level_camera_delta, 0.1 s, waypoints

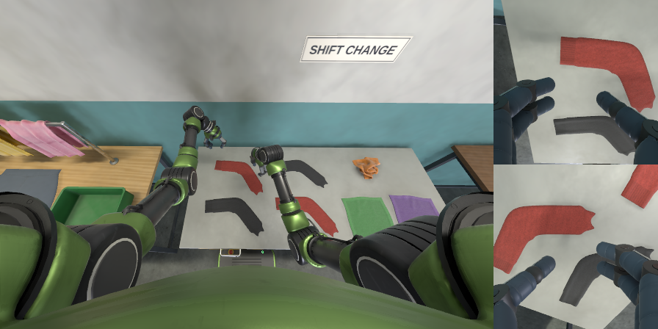R 60 778 422, 0 100 0, 56 0 -83, 44, tips 0 -31 145, 12 30 147, -12 30 147. L -177 777 571, 0 100 0, 100 0 -9, 45, tips 0 32 146, 12 -31 146, -12 -31 146. Base. Head 0 60. Camera 1830, 0 87 50, 100 0 0

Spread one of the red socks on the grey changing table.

R500504500500499500501t500500500i500500500m500500500 L500504500500502500500t500500500i500500501m500500501 B500500500 E497500
